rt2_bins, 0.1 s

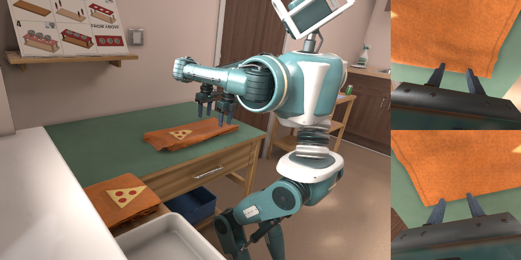R 525 1 57, 0 1 -100, -2 100 1, 50. L 375 -4 56, 1 2 -100, 1 -100 -2, 50. Base. Camera -426 892 516, 69 -61 -39, -64 -77 7

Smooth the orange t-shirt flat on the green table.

0 128 128 123 128 128 128 138 128 128 123 128 128 128 139 128 128 128
